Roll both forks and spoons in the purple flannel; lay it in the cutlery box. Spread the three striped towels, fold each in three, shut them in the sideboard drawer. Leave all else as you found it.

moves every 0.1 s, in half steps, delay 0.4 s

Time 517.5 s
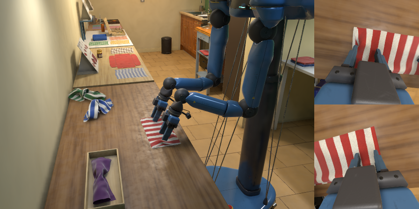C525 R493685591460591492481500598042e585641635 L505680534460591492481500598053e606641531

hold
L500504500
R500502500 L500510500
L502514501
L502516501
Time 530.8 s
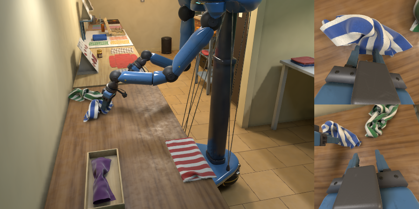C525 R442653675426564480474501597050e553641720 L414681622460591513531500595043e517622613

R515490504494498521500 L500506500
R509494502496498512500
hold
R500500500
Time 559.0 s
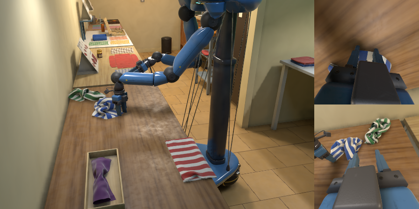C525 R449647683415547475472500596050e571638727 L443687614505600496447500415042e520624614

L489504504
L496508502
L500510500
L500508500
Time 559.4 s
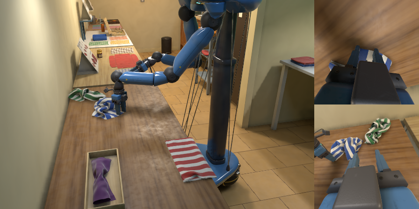C525 R450647683415547475472500596050e571638727 L441685614503600498447500415042e519624614

hold
hold
hold
L501504498500500500496
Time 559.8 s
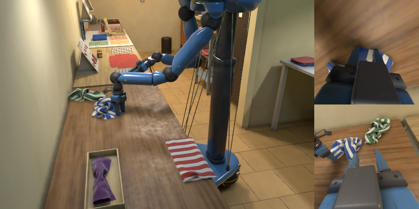C525 R449647683415547475472500596050e571638727 L440687615503600498447500415042e518623614

hold
hold
L501504498500500500496
hold
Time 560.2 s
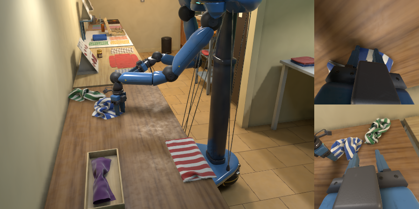C525 R450647683415547475472500596050e571638727 L440687615503600498447500415042e518623614

L503504500500500500496
hold
L503504500500500497496
hold
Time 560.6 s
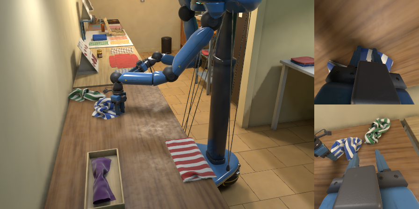C525 R450647683415547475472500596050e571638727 L440687615502600498447500415034e519623614

L501504498498500499496
hold
L503504500500500500496
hold
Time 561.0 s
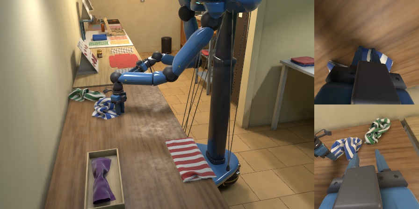C525 R450647683415547475472500596050e571638727 L440687615503600498447500415027e518623614

L501504498501500498496
hold
L501504498498500499496
hold
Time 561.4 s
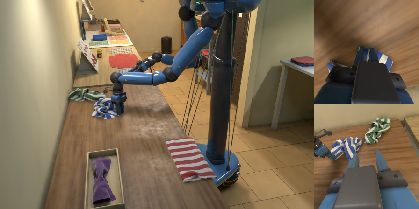C525 R450647683415547475472500596050e571638727 L440687615502600498447499415019e519623614

L502504501500500500497
hold
L503504500500500500497
hold
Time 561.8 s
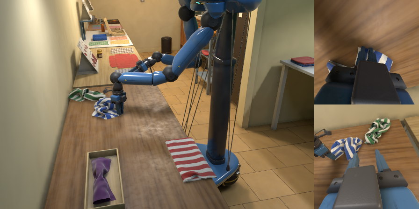C525 R450647683415547475472500596050e571638727 L440687614503600498447500415012e518623614

hold
hold
hold
hold
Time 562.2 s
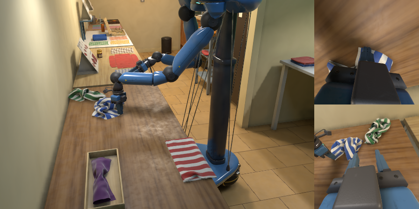C525 R450647683415547475472500596050e571638727 L440687615502600498447499415000e519623614

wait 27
L500500497498502496500
L496496495496502492500
L492492491494504491500
L490486490494504491500
L493486490494504491500
L495488494495504494500
hold
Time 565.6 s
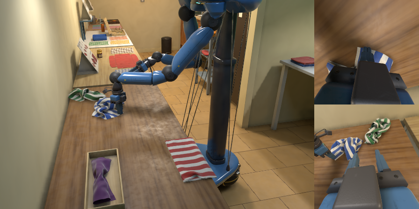C525 R450647683415547475472500596050e571638727 L440687614505600497447500416000e517622614

hold
L501500498
hold
hold
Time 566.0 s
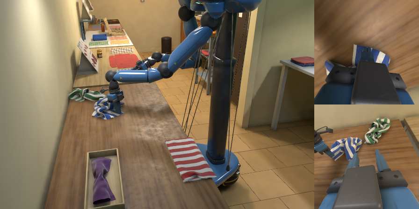C525 R449647683415547475472500596050e571638727 L438684612511599492444500417000e511617615

hold
L500500500500500500540
L500500500500500500540
L500500500500500500540
L500500500500500500540
L500500500500500500540
L500500500500500500532
hold
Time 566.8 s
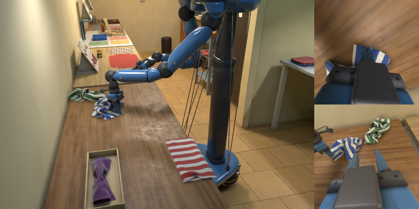C525 R449647683415547475472500596050e571638727 L438684612511599492444499417000e511617615

hold
hold
L500502500
L500504500
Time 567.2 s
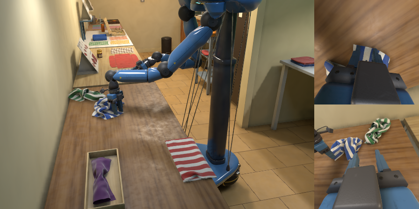C525 R449647683415547475472500596050e571638727 L438684612511599492444499417044e511617615

L500506500
L500508500
L500510500
L500510500
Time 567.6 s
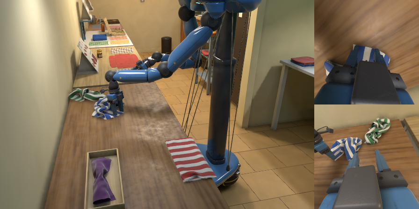C525 R449647683415547475472500596050e571638727 L438685612511599492444500417048e511617615

L500506500
L500506500
hold
hold
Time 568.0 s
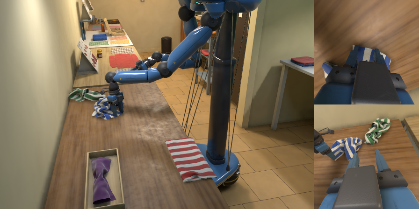C525 R449647683415547475472500596050e571638727 L438687612511599492444500417048e511617615

L500506500500500500496
hold
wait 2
L503506500500500497496
hold
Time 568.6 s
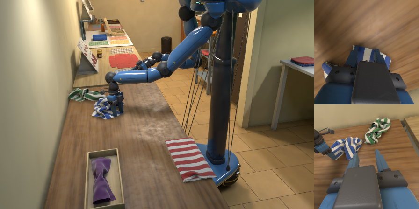C525 R450647683415547475472500596050e571638727 L438687612511599492444500417048e510616614

L501506498500500500496
hold
L503506500500500500496
hold
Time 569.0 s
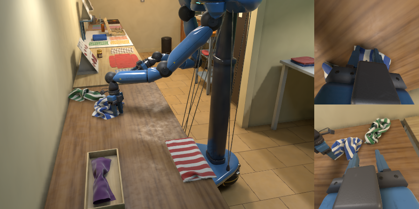C525 R450647683415547475472500596050e571638727 L438687612511599492444500417040e510616615

L503506500498500499496
hold
L503506500500500497496
hold
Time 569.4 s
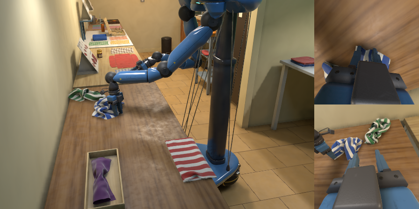C525 R450647683415547475472500596050e571638727 L438687612511599492444500417032e510616614

L501506498500500500496
hold
L503506500500500500496
hold
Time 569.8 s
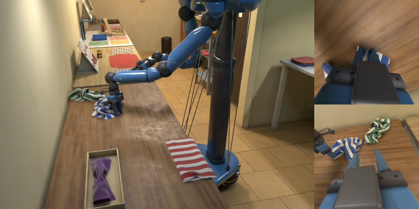C525 R450647683415547475472500596050e571638727 L438687612511599492444500417025e510616615

L503506500500500497496
hold
L503506500500500500497
hold
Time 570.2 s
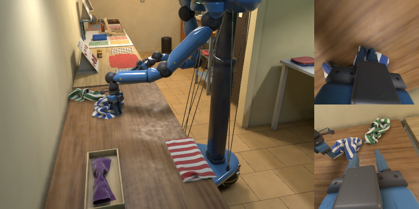C525 R450647683415547475472500596050e571638727 L438687612511599492444499417017e510616615

L503506500501500498497
hold
L501506498498500499497
hold
